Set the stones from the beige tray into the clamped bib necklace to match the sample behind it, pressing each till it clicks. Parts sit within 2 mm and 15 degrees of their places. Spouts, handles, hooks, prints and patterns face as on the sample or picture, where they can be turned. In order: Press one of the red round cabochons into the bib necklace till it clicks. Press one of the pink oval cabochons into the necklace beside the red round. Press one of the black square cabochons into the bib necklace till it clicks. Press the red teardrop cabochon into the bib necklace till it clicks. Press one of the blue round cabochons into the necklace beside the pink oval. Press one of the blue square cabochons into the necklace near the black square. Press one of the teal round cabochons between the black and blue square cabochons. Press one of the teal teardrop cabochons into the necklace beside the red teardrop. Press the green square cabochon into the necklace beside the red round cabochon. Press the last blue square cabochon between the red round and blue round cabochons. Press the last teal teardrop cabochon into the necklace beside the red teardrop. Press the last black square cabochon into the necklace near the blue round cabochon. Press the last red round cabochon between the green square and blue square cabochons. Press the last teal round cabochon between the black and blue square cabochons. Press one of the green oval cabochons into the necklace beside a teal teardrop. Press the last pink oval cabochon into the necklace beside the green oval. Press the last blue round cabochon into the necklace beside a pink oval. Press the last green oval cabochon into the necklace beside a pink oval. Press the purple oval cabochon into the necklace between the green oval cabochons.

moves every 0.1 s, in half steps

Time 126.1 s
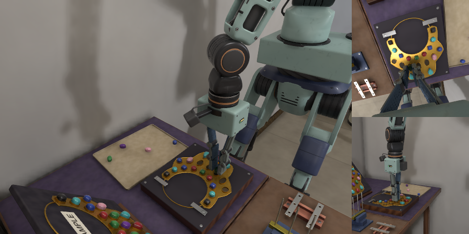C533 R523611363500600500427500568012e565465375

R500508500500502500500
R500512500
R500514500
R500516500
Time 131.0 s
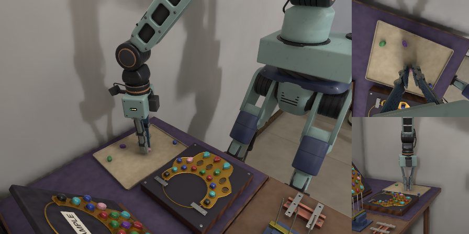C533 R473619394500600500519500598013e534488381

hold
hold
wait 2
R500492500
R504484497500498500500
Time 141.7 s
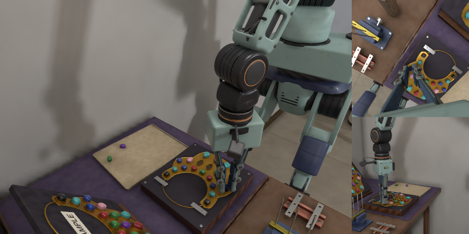C533 R526611348500600500401500488012e564467374

R501512503
R502514501
R500516500
R500520500
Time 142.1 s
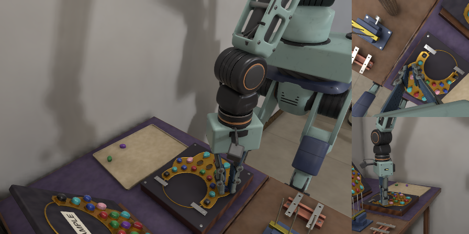C533 R526613348500600500401500488012e563468373

R500522500
R500524500
R500518500
R500510500
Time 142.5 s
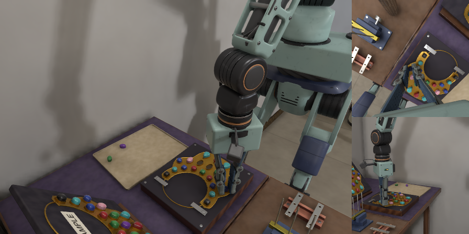C533 R526613348500600500401500488012e563469373

R500504500
R500496500
hold
hold
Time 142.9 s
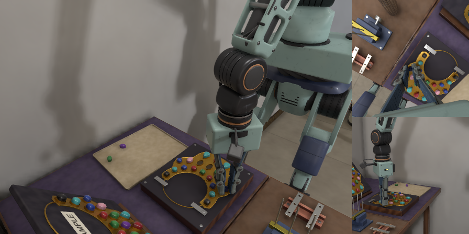C533 R526613348500600500401500488012e563468374

R500496500500500500510
R500496500500500500505
R500496500
hold
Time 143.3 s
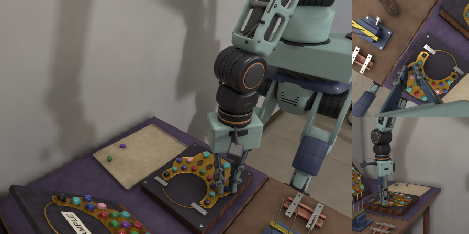C533 R526613348500600500401500488017e563468374

hold
R500494500
R499486502
R491480504
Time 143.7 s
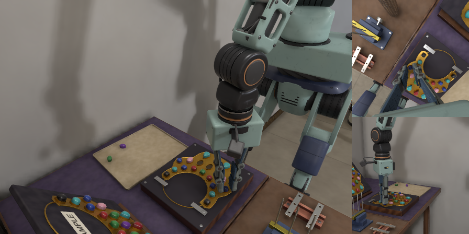C533 R526611349500600500401500488017e564467375

R479480510500498500500
R456488520e481498510
R432496532500496500500
R413500543
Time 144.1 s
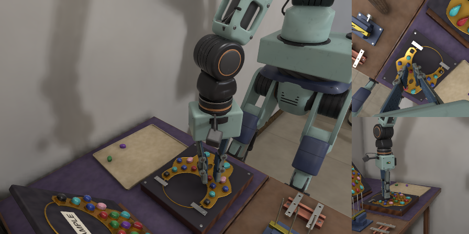C533 R514608354500600500401500486017e560466377

R402500546500496500500
R401500548
R398500549499496502500
R400502550e444526525
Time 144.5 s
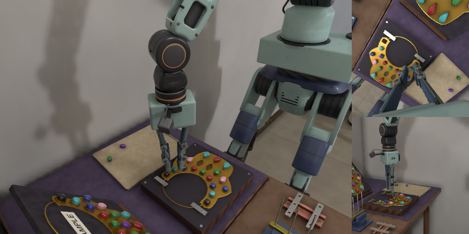C533 R492608364500600500401500483017e546470384

R399500547500496500500
R402500546500496500500
R398502549499496502500
R400510549
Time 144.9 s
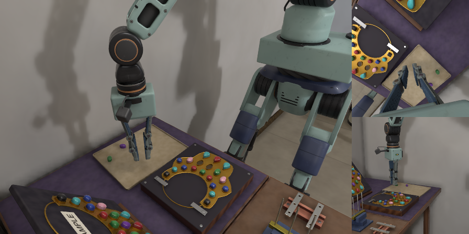C533 R471608375501600500402501480017e533477390

R399516547499496502500
R405522545
R411524542501498503500e451564529
R432522532501498503500e466556518
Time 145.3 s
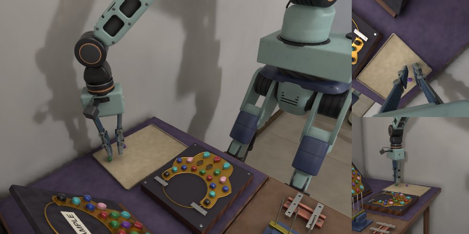C533 R451613385501600500402501478017e521490398

R456516520499498502500e477540513
R477510510
hold
hold
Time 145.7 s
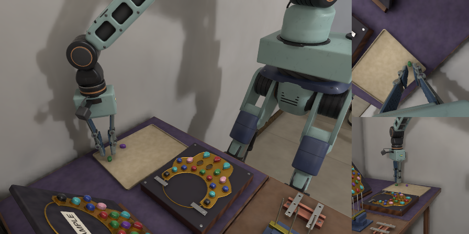C533 R447615387500600500403500478017e518496400

hold
R500500500
hold
R500502500
R500506500
R500512500
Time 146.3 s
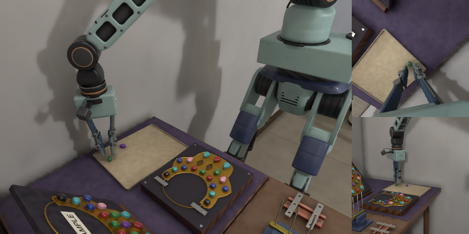C533 R447615387500600500403500478017e518496400

R500516500
R502518501
R500514500
hold
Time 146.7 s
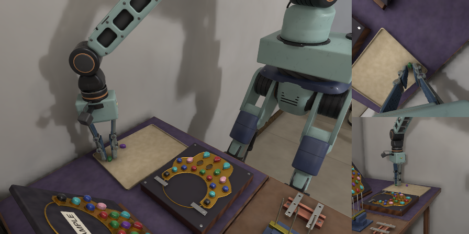C533 R447619387500600500403500478017e517498400

R500502500
R500500500500500500490
R500500500
hold
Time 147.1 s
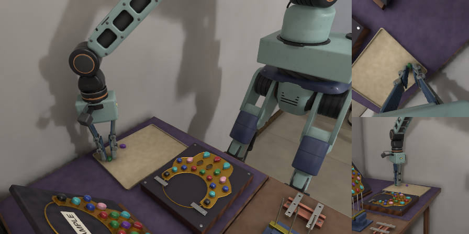C533 R447619386500600500403500478013e517499400

hold
hold
hold
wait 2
R502494501
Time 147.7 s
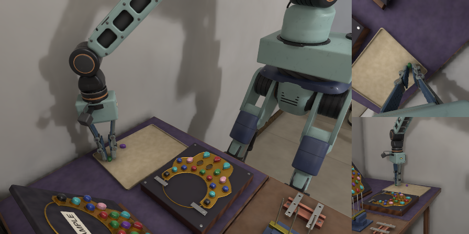C533 R447619387500600500403500478012e517498400

R504484500500502500500
R517472498500508500500
R535462493500514500500
R563460488501526498500
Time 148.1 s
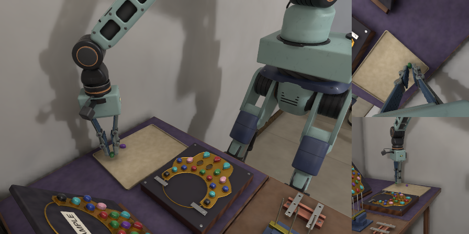C533 R451614386500600499401500483012e520491398

R585460483501536498500
R600468480503540499500
R605478480501542498500
R604490482501544498500e563450465
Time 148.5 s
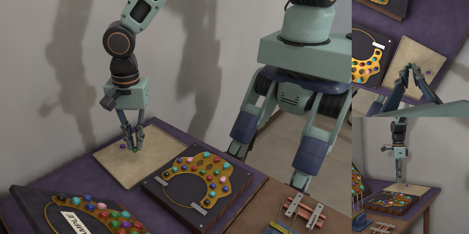C533 R471607382499600500401499512012e533475392

R606498483501544498500e563460465
R604500482501544498500e561464469
R604500482501544498500e561468473
R602500481501542498500e560472475
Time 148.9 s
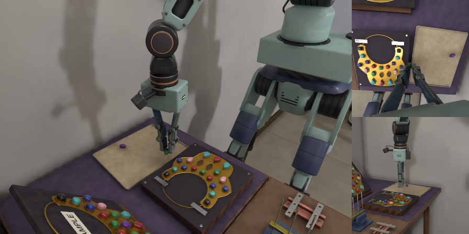C533 R494607378499600500410500544012e547467386

R600502482501540498500e559476477
R583508484501534498500
R562516489501526498500
R537520494501516498500
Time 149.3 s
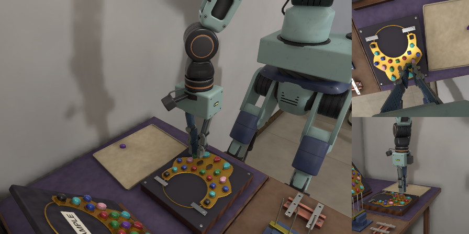C533 R512608375500600500425500566012e557463381

R517518498
R504512500498502499500
R500506500
hold
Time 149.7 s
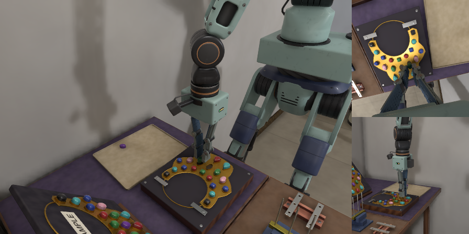C533 R514611374500600500427500568012e556465381

hold
R498500499
hold
R498504499
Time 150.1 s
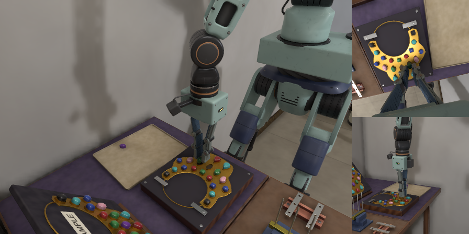C533 R514611374500600500427500568012e556465381

R501508498
R501512498500498500500
R500514500
R500516500
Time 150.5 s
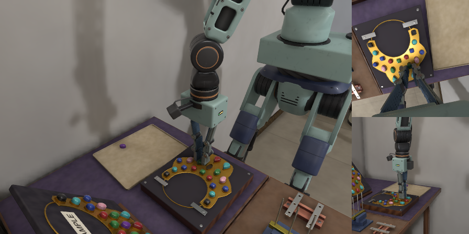C533 R514613374500600500426500568012e555466380

R500518500
R500522500
R500524500
R500518500
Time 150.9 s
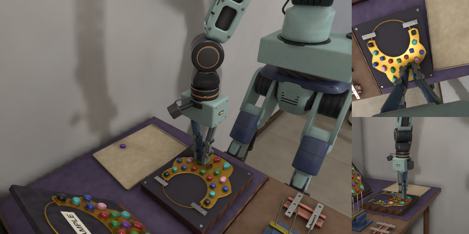C533 R514613374500600499426500568012e554466380

R500512500
R500504500
R500498500
R500496500
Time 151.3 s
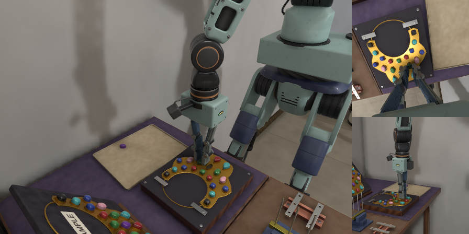C533 R514613374500600500426500568012e555466380

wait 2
R501496498500500500510
R501494498500500500504
R501488498
R498482499
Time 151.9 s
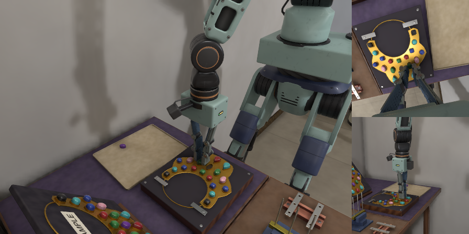C533 R514613374500600500426500568014e555466381

R491474504500504500500
R479480510500510500500
R454488519500520500500
R428496530500530500504e471522499
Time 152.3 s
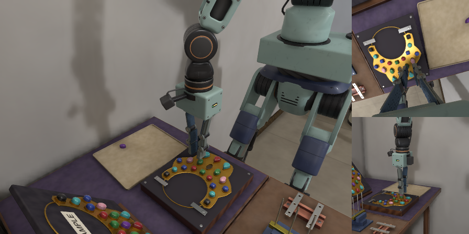C533 R509608376500600500432500573016e555464382

R408500538500540500500
R399502542500544500500
R396502543500544500500
R396502543500544500500
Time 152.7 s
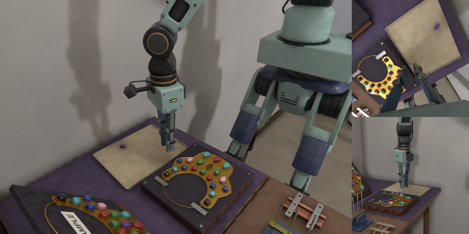C533 R488608385501600500458500591020e545472382

R395508542501546503500
R397516541501544503500
R400522541499544502500e443570513
R407524540499540502500
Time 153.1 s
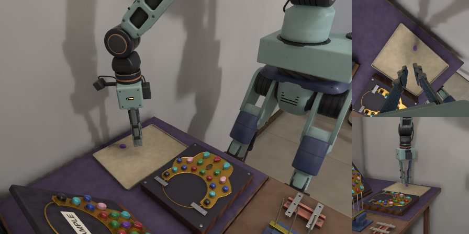C533 R466611394501600500490500599020e532485385

R428522530499530502500
R452516518499520502500
R478510509499512502500
R492506503
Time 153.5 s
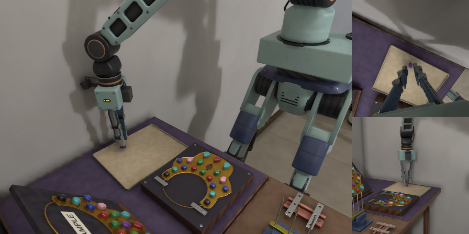C533 R454615399501600500507500600020e525495389

hold
hold
hold
R501506498
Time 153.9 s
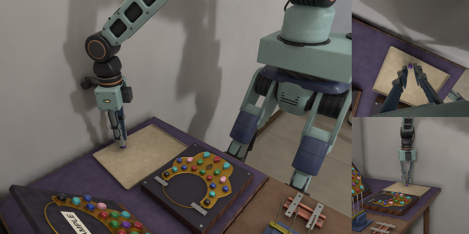C533 R454615399500600500507500600020e525495389

R501512498
R500516500
R500516500
R500512500
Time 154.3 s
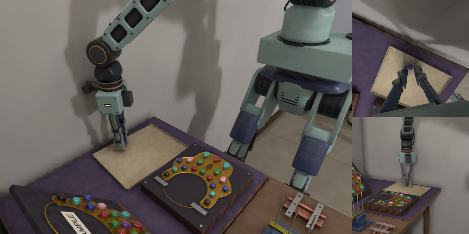C533 R454619399500600500507500600020e525497389

R500506500
hold
R500502500500500500487
hold
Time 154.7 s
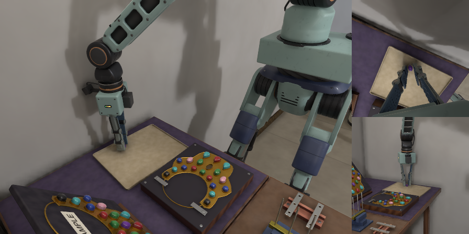C533 R454619399500600500507500600017e524497389

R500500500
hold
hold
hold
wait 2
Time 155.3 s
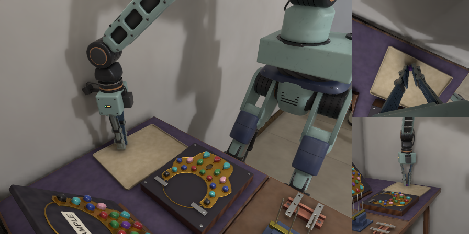C533 R454619399500600500507500600012e524497389

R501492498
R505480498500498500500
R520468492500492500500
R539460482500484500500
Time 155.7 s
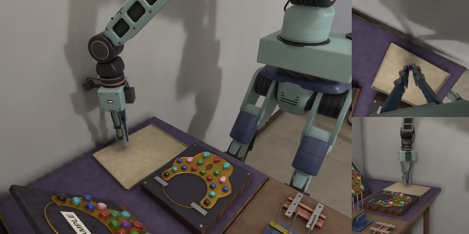C533 R457614397500600499503501600013e526493388

R563458470502474501500
R583460462503468499500e559434472
R593472456501464498500e563440474
R595484455501462498500e558448479
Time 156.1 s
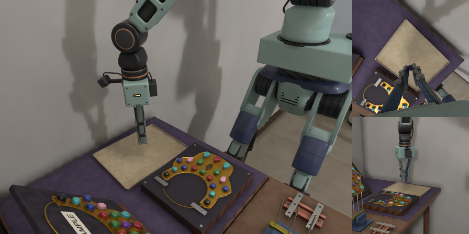C533 R475607389499600500479500598012e538479384

R597494456501460498500e556454484
R597496456501462498500e554458487
R595500455501462498500e550464490
R595500455501462498500e549466492
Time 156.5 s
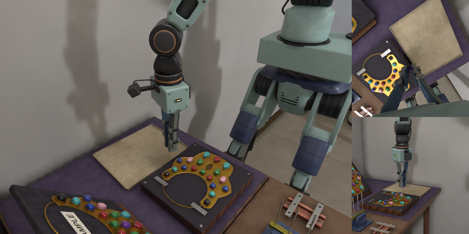C533 R496607379499600500451500587012e550469381

R595500455499462497500e549470492
R595502457499462497500
R582508464501468498500
R565516471500474500500
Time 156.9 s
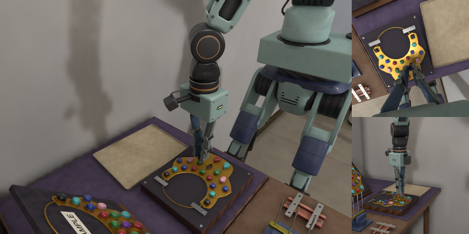C533 R515608371500600500431500572012e560464379

R540520480498484499500
R518518491
R505514498501498498500
hold
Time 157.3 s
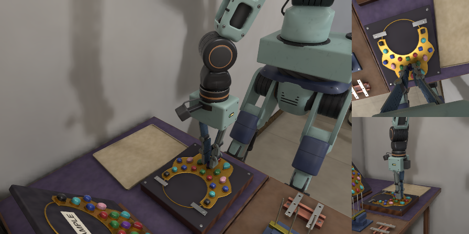C533 R518611369500600500427500568012e561465378

R500502500
hold
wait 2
R500504500
R500506500
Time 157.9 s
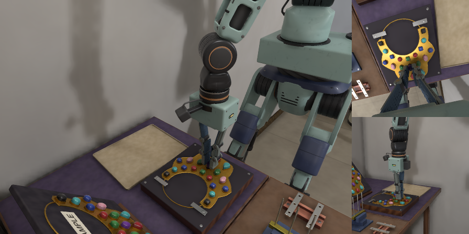C533 R519612369500600500427500568012e561465377

R500510500
R500514500
R500516500
R500518500
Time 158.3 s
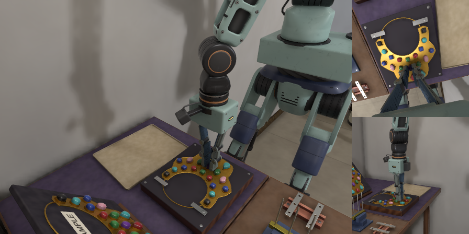C533 R518613369500600500427500568012e559466377

R500520500
R500522500
R500516500
R500510500
R500502500
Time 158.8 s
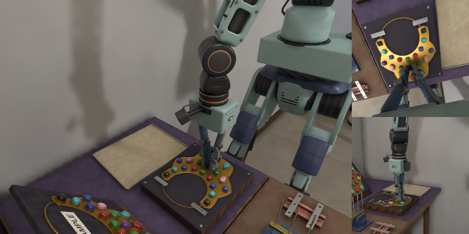C533 R518613369500600500427500568012e559466377

R500496500
R500494500
hold
hold
R500494500500500500510
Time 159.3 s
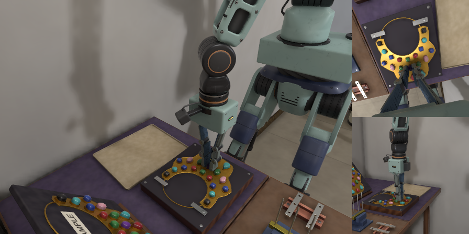C533 R518613369500600500427500568012e559466377

R500494500500500500504
hold
hold
R500498500
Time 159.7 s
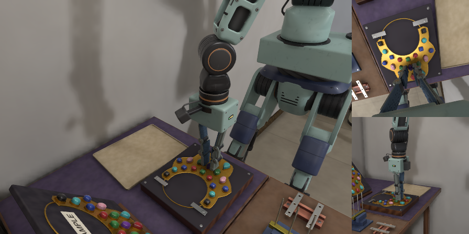C533 R518613369500600500427500568016e559466378

R500490500
R500478500
R500466500
R500454500500500500540
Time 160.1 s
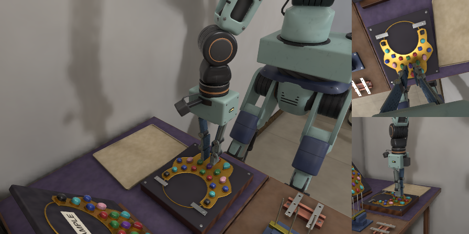C533 R518607369500600500427500568016e562463379

R502446501500500500540
R504440505500500500540e540464518
R509436509500500500540
R513436514502500501540
